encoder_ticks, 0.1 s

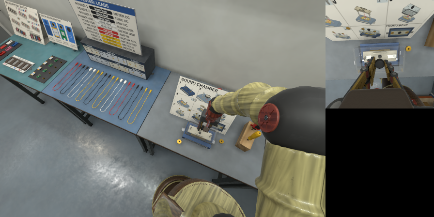R joints -30 7 42 103 0 28 17, 429 231 155, 0 0 -100, 24 -97 0, 28. Torso joints 314. Base. Camera 29 235 986, 38 29 -88, 61 -79 0
1706,2129,2530,3217,2045,2361,2237,28,314,0,0,2048

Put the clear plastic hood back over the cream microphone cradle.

1706,2138,2538,3214,2046,2344,2237,16,314,0,0,2048
